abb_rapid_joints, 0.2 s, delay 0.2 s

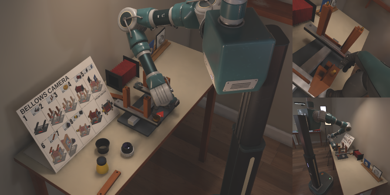R joints 67 37 -131 124 -119 94 49, 229 -209 107, 15 -10 -98, -54 -84 0, 54, tips 25 12 124, 24 80 125, 7 81 125, -10 40 66, -21 39 60. Torso joints 883. Base. Camera 455 1009 1293, -10 -74 -67, -99 14 0
MoveAbsJ [67.2,36.7,-130.7,123.8,-119.5,93.7,49.4], vmax, fine, tool0;
g_MoveTo 53.7;
Set_thumb [25.4,11.7,124.4];
Set_index [24.1,80.2,125.2];
Set_middle [6.7,80.5,125.0];
Set_ring [-9.5,39.9,66.2];
Set_little [-21.4,39.0,59.8];
Set_torso [882.9];
Set_base [0.0,0.0,0.0];

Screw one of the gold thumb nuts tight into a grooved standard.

MoveAbsJ [65.1,34.1,-129.9,124.5,-118.9,95.1,52.7], vmax, fine, tool0;
g_MoveTo 46.9;
Set_thumb [14.4,17.7,124.2];
Set_index [24.0,80.6,125.2];
Set_ring [-9.6,39.9,66.3];
Set_little [-21.2,39.0,59.9];
Set_base [-0.1,-0.1,0.0];
